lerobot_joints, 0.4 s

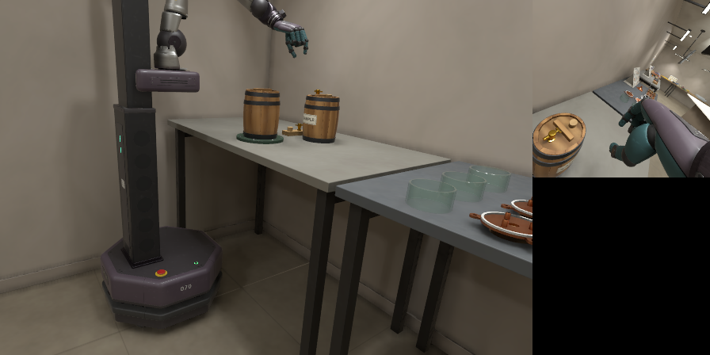R joints 9 10 -25 115 108 -22 -75, 448 -331 1154, 26 -21 -94, 25 -93 28, 20, tips 15 22 124, 15 71 126, 6 44 74, -10 40 66, -22 39 59. Torso joints 748. Base. Camera -486 -1409 1073, 57 76 -29, 81 -58 6
{"j1.pos": 9.5, "j2.pos": 9.8, "j3.pos": -25.4, "j4.pos": 114.8, "j5.pos": 108.3, "j6.pos": -21.6, "j7.pos": -74.6, "grip.pos": 21, "thumb_x.pos": 15.2, "thumb_y.pos": 22.1, "thumb_z.pos": 124.1, "index_x.pos": 14.8, "index_y.pos": 71.2, "index_z.pos": 125.7, "middle_x.pos": 6.1, "middle_y.pos": 43.6, "middle_z.pos": 74.5, "ring_x.pos": -9.8, "ring_y.pos": 40.0, "ring_z.pos": 66.3, "little_x.pos": -21.7, "little_y.pos": 39.2, "little_z.pos": 59.1, "t1.pos": 747.8, "forward.pos": 0.0, "left.pos": 0.0, "turn_left.pos": 0.0}

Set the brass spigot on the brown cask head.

{"j1.pos": 4.6, "j2.pos": 15.7, "j3.pos": -28.5, "j4.pos": 107.4, "j5.pos": 83.7, "j6.pos": -5.5, "j7.pos": -42.7, "grip.pos": 21, "thumb_x.pos": 15.3, "thumb_y.pos": 21.7, "thumb_z.pos": 124.3, "index_x.pos": 14.6, "index_y.pos": 71.5, "index_z.pos": 125.7, "middle_x.pos": 6.0, "middle_y.pos": 43.7, "middle_z.pos": 73.8, "ring_x.pos": -9.3, "ring_y.pos": 40.0, "ring_z.pos": 65.9, "little_x.pos": -21.0, "little_y.pos": 38.9, "little_z.pos": 58.3, "t1.pos": 748.0, "forward.pos": -0.1, "left.pos": -0.2, "turn_left.pos": 0.0}
